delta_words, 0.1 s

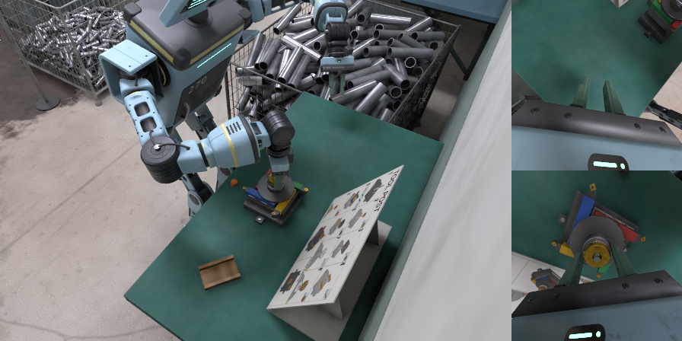R 52 883 716, 0 100 0, -12 0 99, 52. L 285 855 1091, 2 76 -65, -100 0 -3, 25. Base. Camera 1003, -1 76 64, 100 1 0

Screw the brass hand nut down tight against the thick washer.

R away 1 close 40 B500500500
